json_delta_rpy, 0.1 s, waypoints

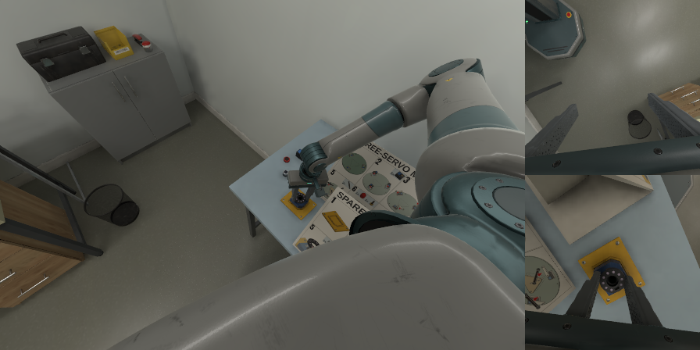R 375 -321 57, 0 0 -100, 36 93 0, 45. L 466 530 433, 0 0 -100, 0 100 0, 128. Base. Head -25 57. Camera 117 -29 781, 49 -23 -84, -43 -90 0

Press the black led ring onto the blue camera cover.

{"right": {"position": {"x": -0.8, "y": -0.4, "z": -1.5}, "rotation": {"roll": -0.3, "pitch": -0.1, "yaw": -0.7}, "grip": 0.27}, "left": {"position": {"x": -0.3, "y": 0.1, "z": 0.2}, "rotation": {"roll": 0.0, "pitch": -0.1, "yaw": 0.0}}, "base": {"forward": -0.3, "left": -0.2, "turn_left": 0.0}, "head": {"pan": 1.0, "tilt": -0.2}}
